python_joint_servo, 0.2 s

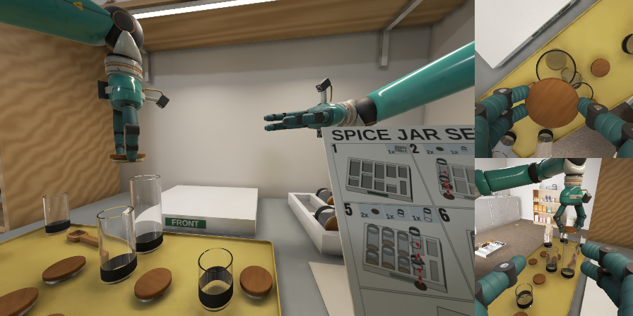R joints 116 83 -105 90 15 67 155, 516 -151 286, -10 99 -13, 99 12 10, 61, tips 0 -40 145, 12 38 146, -12 38 147. L joints 119 62 -76 92 -78 94 -90, 544 162 221, 2 1 -100, -84 -54 -2, 51, tips 0 34 145, 12 -34 146, -12 -35 146. Torso joints 394. Base. Camera 188 -13 235, 99 -14 -8, -14 -99 0
right.servo_j([2.027, 1.447, -1.832, 1.573, 0.268, 1.177, 2.703])
right.gripper.move(0.061)
right.move_thumb(0.000, -0.040, 0.145)
right.move_index(0.012, 0.038, 0.146)
right.move_middle(-0.012, 0.038, 0.147)
left.servo_j([2.080, 1.082, -1.320, 1.606, -1.361, 1.647, -1.575])
left.gripper.move(0.051)
left.move_thumb(0.000, 0.034, 0.145)
left.move_index(0.012, -0.034, 0.146)
left.move_middle(-0.012, -0.035, 0.146)
torso.move(0.394)
base.move(0.000, 0.000, 0.000)

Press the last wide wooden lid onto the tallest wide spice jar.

right.servo_j([1.988, 1.471, -1.793, 1.693, 0.416, 1.046, 2.691])
right.move_index(0.012, 0.039, 0.147)
left.servo_j([2.080, 1.082, -1.321, 1.608, -1.363, 1.646, -1.573])
left.gripper.move(0.036)
left.move_thumb(0.000, -0.006, 0.128)
left.move_index(0.012, -0.001, 0.136)
left.move_middle(-0.012, -0.001, 0.136)
